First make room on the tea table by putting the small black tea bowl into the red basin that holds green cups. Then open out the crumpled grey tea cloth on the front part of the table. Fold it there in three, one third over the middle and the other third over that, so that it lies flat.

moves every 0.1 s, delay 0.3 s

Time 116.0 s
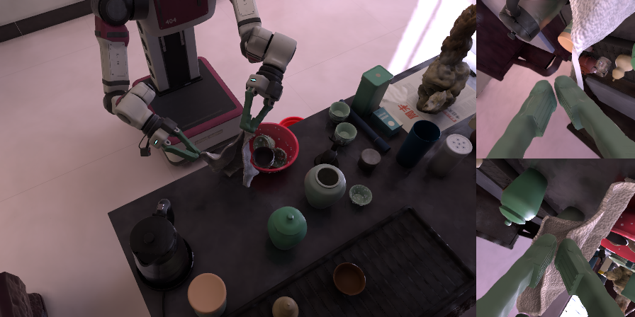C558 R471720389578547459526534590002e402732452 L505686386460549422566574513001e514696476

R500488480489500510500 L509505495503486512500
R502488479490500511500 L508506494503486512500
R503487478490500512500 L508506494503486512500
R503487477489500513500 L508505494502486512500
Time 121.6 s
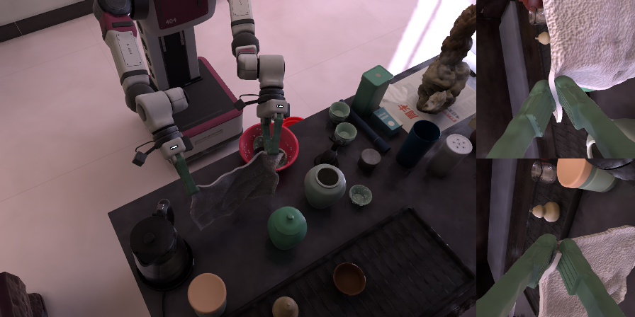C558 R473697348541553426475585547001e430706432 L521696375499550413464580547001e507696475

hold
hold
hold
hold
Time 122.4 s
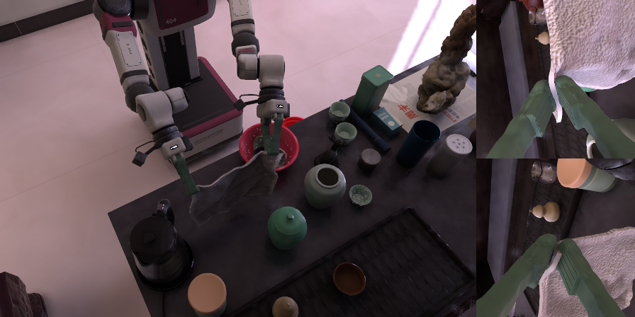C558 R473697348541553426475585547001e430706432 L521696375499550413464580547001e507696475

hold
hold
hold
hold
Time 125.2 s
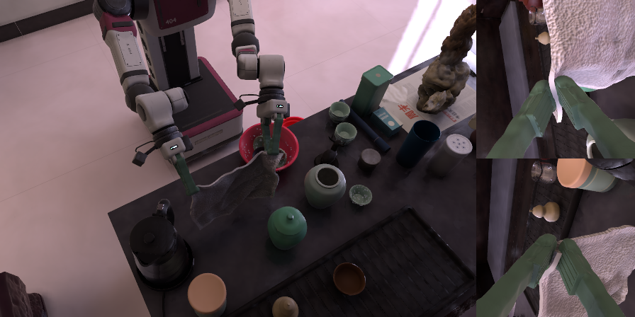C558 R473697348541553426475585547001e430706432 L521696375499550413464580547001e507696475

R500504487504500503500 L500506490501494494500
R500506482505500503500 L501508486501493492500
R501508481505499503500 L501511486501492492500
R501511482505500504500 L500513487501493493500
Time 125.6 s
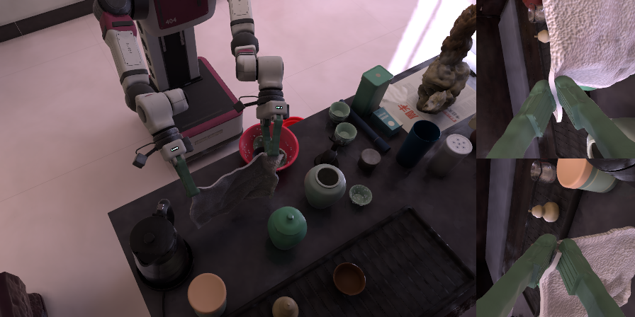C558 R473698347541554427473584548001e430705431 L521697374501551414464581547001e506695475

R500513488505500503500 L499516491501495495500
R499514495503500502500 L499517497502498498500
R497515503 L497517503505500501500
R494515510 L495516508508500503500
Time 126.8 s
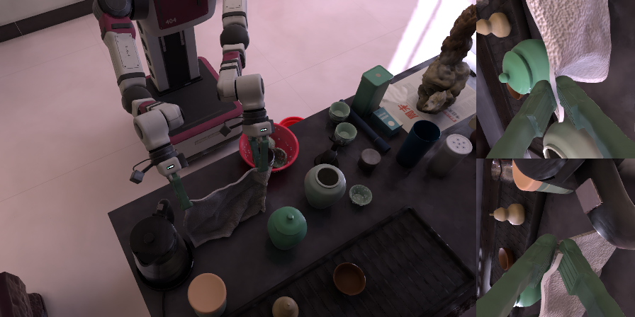C558 R467715348537564432468577555001e425711434 L515716376512574434462565566001e499686472

R486522519499499499500 L487518520513501508500
R486522519499499498500 L487519519512501508500
R486521518499499497500 L486519518511502508500
R485521518499499497500 L486517517510503508500
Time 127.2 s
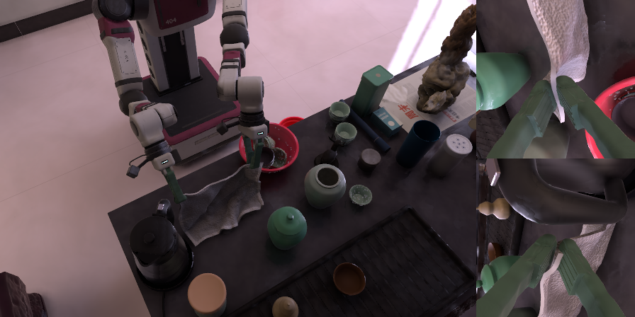C558 R461724357539562431470579554001e419723442 L510725384502587451456545577001e499685471

R485521518499499497500 L486518516509503508500
R485521517499498496500 L486517515508502507500
R486521516500498496500 L486517515507502507500
R487520515500498496500 L487516515507502508500
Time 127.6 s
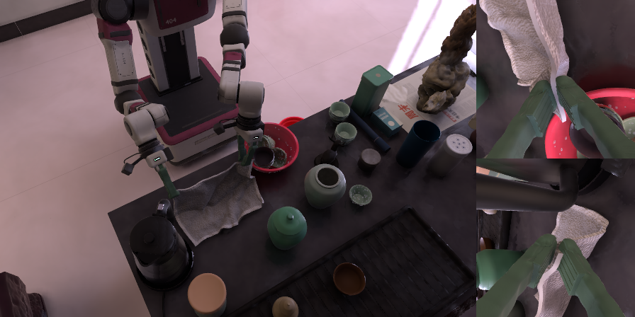C558 R455734366542559431472581552001e411732452 L504733392491594466454526585001e499685471

R488519514500498496500 L488515514506503508500
R489518514500498496500 L489514512505503507500
R490517513500498496500 L490514512504505506500
R491516511500498496500 L491513512503507505500
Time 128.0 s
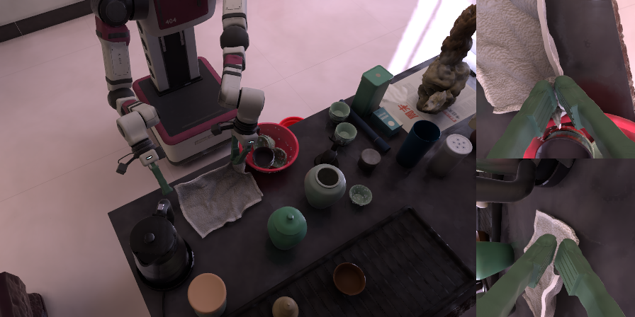C558 R449743373547556431476583550001e402738462 L498741399479595477455511588001e499688472

R493514510500498496500 L492511510502508504500
R494511509499499497500 L493509508501509503500
R496507506499500498500 L495506506500507502500
R498505504 L498503504500504501500
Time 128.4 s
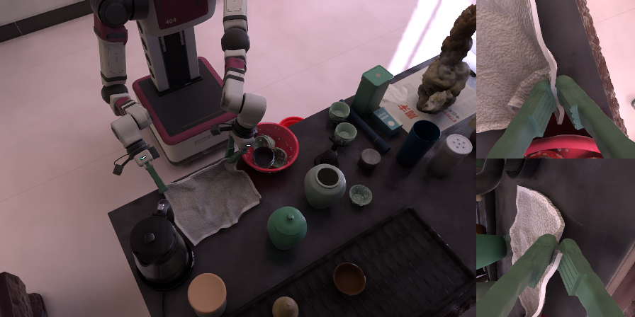C558 R444750379552552433479584550001e394740470 L493747404469594485461502592001e499691473

L499502502
hold
hold
hold
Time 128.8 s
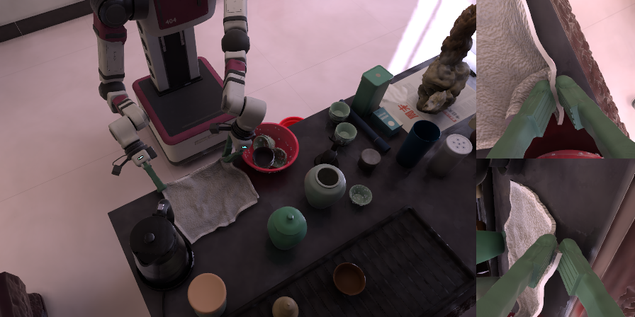C558 R442754382554550433482585549001e392741475 L491750407465593489470500595001e499691473

hold
R500499500500500499527 L500499501500501500522
hold
R499499500500500500500
R499498501
R500497501501500500500 L499499500
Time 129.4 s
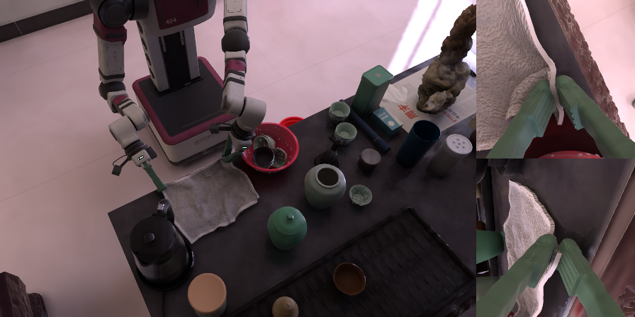C558 R443754382555550433482585549001e391741475 L491750407465593489471500596001e499691473

R499496502 L499498501500500501500
R497497504502500501500 L499496502
R494497508504501501500 L499493502501501502500
R491493511505502500500 L497487504501502502500
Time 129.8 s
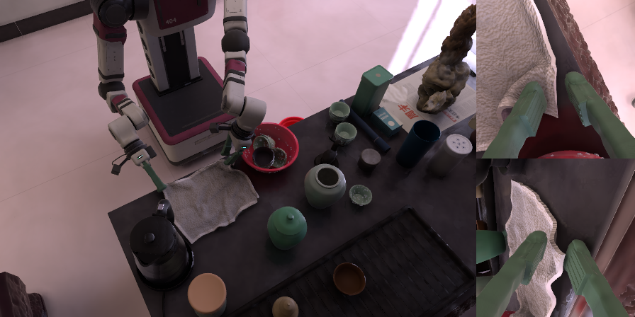C558 R442753382555550433482585549022e391741475 L491750407465593489471500596023e499692473

R488490514505503499500 L498482506500502502500
R489489513507504499500 L500481508499503502500
R491489509509506499500 L504481509496503502500
R495489503510508498500 L510481509492503501500
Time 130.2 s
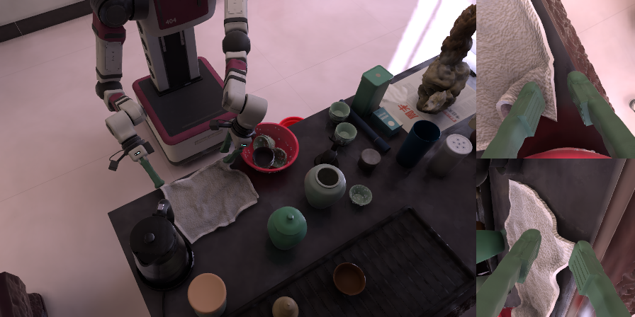C558 R440751385553554435483583554029e388740475 L490746408463592491473499596023e500694474

R499490499511510497500 L516481510489503500500
R502491496513511497500 L520482510486503500500
R503491494514512498500 L522482511485503499500
R503491493514512498500 L522482511485503499500
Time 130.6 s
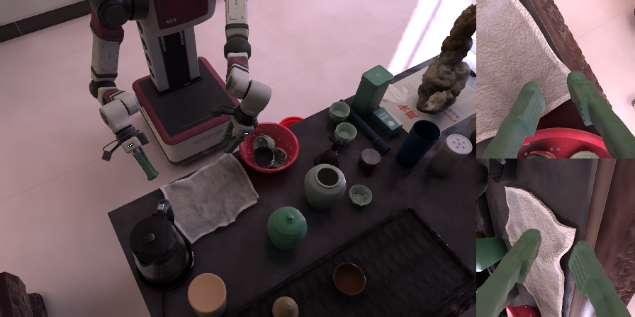C558 R436746389549560437490576565029e384739474 L492738412460591486476505597023e501703478

R503490493513512497500 L521482511485503499500
R503490494513513497500 L522482510484503499500
R504491494513513498500 L522482510485503499500
R504493492513513498500 L522484511486503497500
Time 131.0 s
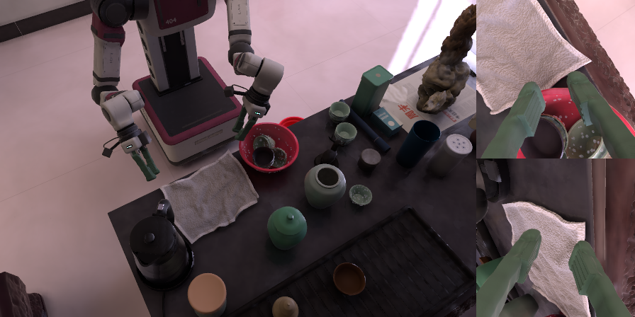C558 R437742387541571442506561579029e389736464 L501729416460586467480527594023e505713484

R505496491512513498500 L523486511488503495500
R506500490511514498500 L524489510491502492500
R507504489511515499500 L526493511493501490500
R508506488511515499500 L526495511494500488500
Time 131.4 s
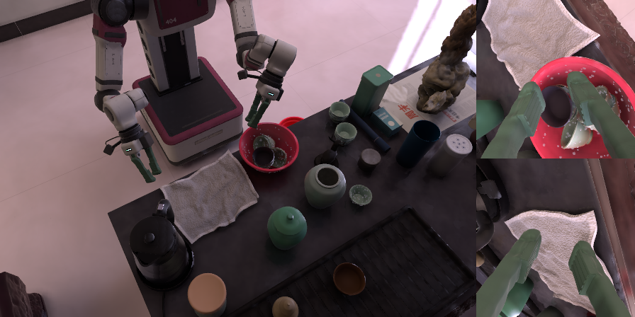C558 R439738384534580450525544586029e395732453 L511722421461577450485548586023e512719490

R509507487510515499500 L527496511495499486500
R508507487509515499500 L527497511495499486500
R508507487509515499500 L527497511495500486500
R509508487509516499500 L527497511495500486500
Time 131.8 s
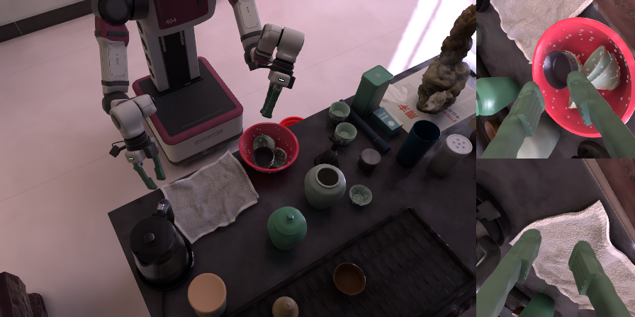C558 R441740379526587458545528585029e405728446 L523718426471575441495560580023e518722495

R509508487510516500500 L527496511496499486500
R508507487510515500500 L527496511496499486500
R508506488509515499500 L527496511495500486500
R508506489508514499500 L524496510495500488500
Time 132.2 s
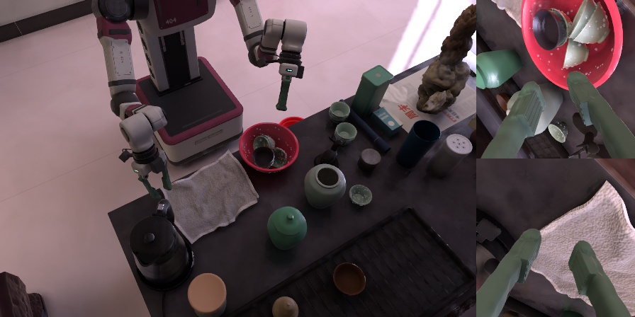C558 R445743373518592466565515575029e414722441 L535716431487575435508566574023e522724499

R507506490507512499500 L520497508496499490500
R505504493505508499500 L514498506498499492500
R503502496502505500500 L509499504499500495500
L504499501499500498500
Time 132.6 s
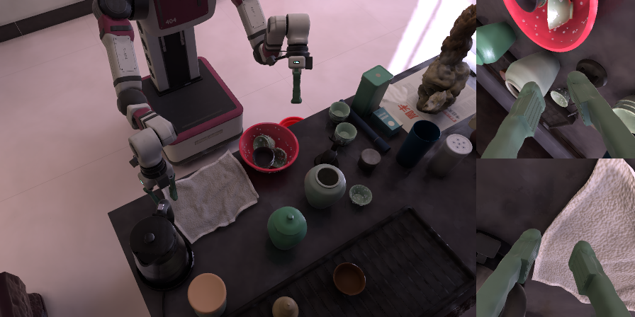C558 R449746367513596477580504559029e422713434 L546715435502571429521569569023e527726504

R500500500500501500500 L501499500
hold
hold
R500503499
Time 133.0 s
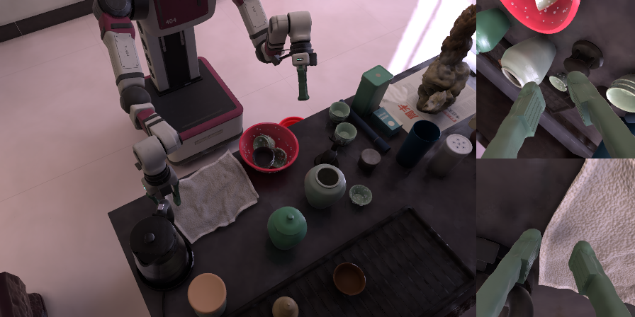C558 R450748365511597480585501552029e425709432 L551714437509568427527569568023e528727507

R501507497499499500500
R502511495498499499500
R503514494498499499500
R503515495
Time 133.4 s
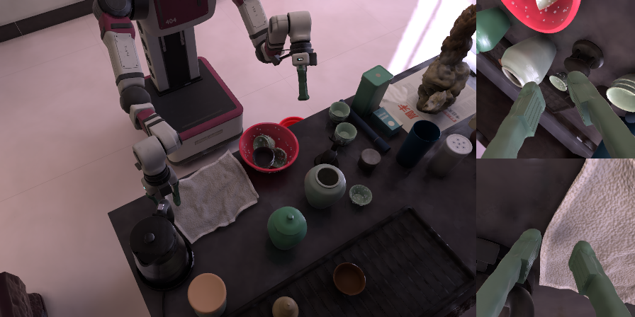C558 R450748365511597481586500552029e425709432 L551714437509568427526569568023e528727506

R502513496498499499500
R501509497
R501505499
hold
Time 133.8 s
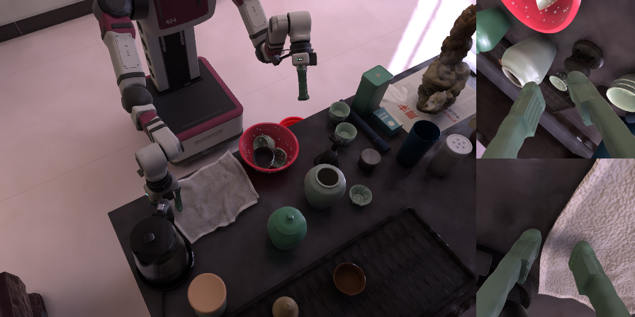C558 R451754363512597479585501553029e426709432 L551714437509568427526569568023e528727506

R500501500
hold
hold
hold
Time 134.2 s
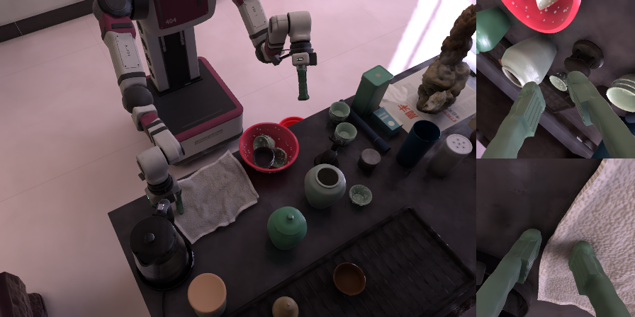C558 R452757362513596477584501554029e427709433 L551714437509568427526569568023e528727506

R500502500
R500503499
R500504499
hold
R500504500
R500505500
hold
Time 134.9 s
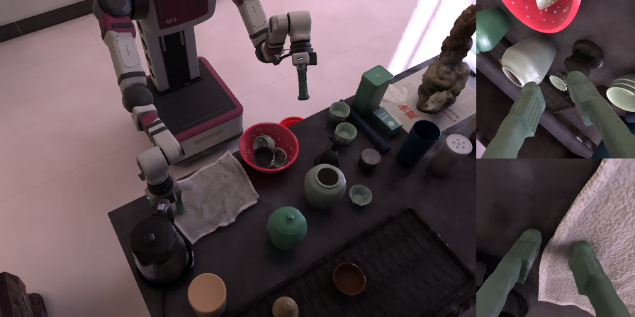C558 R452757362514596477584501554029e427709433 L551714437509568427526569568023e528727506

hold
R500505500500501501471
hold
hold
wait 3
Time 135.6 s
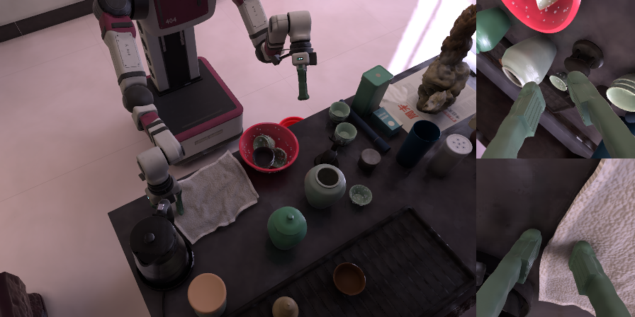C558 R452757362513596477585501553028e427709433 L551714437509568427526569568023e528727506

hold
R499504500
R500504500
hold
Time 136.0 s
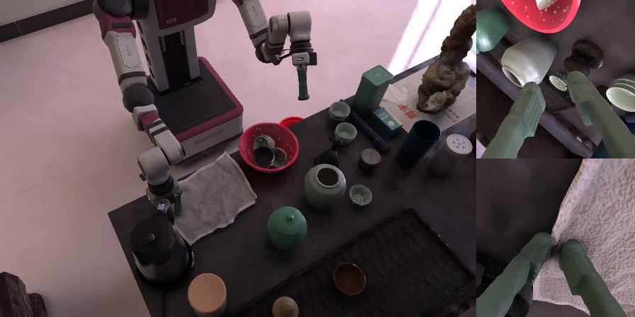C558 R452757362513596477585501553006e427709433 L551714437509568427526569568023e528727506

R500505500
hold
hold
R499505499
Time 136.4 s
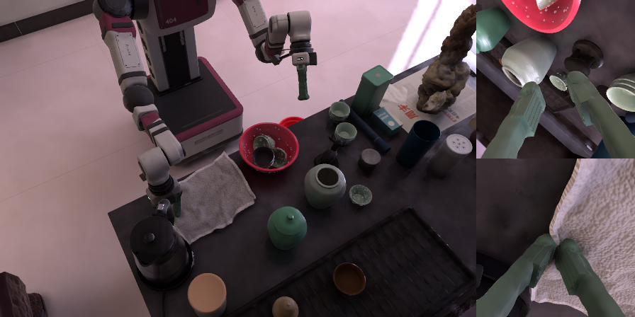C558 R452757362513596477585501553002e427709433 L551714437509568427526569568023e528727506

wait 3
R500506500
hold
L500501499
hold
R500501500
R501499501500500501500
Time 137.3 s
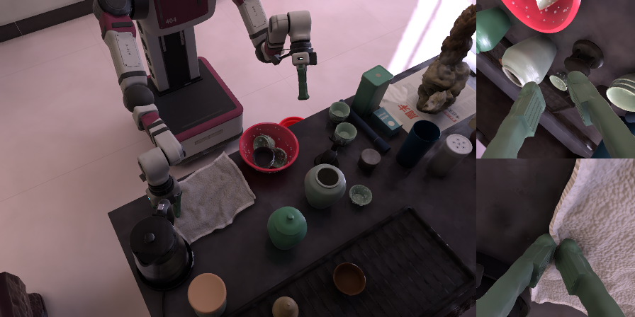C558 R452757361513596477585501553002e427708433 L551714437509568427526569568023e528727506

R502495502499499502500
R505487505498499503500
R508481506496500505500
R511477508495501507500
R515477510494501509500
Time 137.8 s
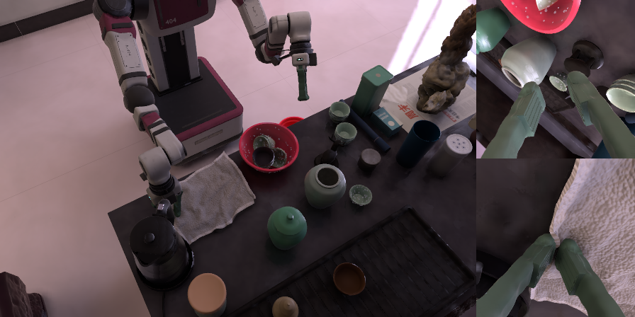C558 R452756362512597477585503553002e428709433 L551714437509568427526569568023e528727506

R518479512493501511500
R521485514494502513500
R524491516495502513500
R526497517496502512500
